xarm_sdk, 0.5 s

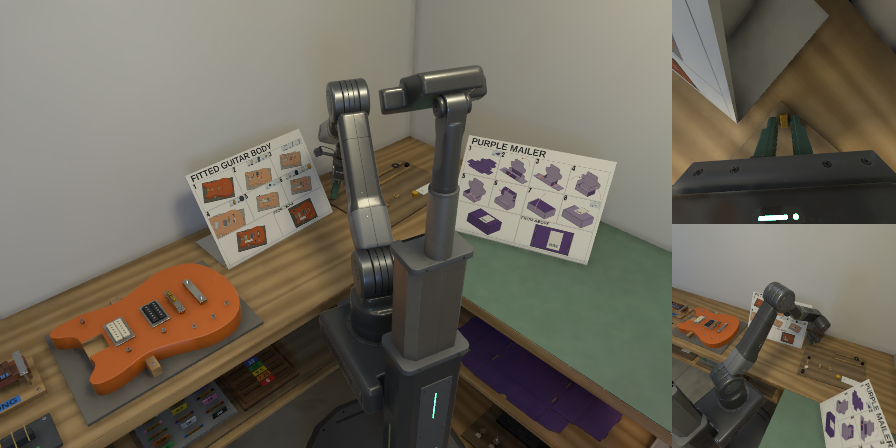R 630 -124 894, 11 23 -97, 91 -42 0, 17. Base. Camera -783 451 1869, 75 -31 -59, -40 -91 -4
arm.set_servo_cartesian([629.7, -124.3, 893.5, -180.0, -15.0, 65.1])
arm.set_gripper_position(130)
base.move(0.0, 0.0, 0.0)

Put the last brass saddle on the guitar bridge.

arm.set_servo_cartesian([630.4, -122.3, 886.7, -180.1, -15.0, 65.1])
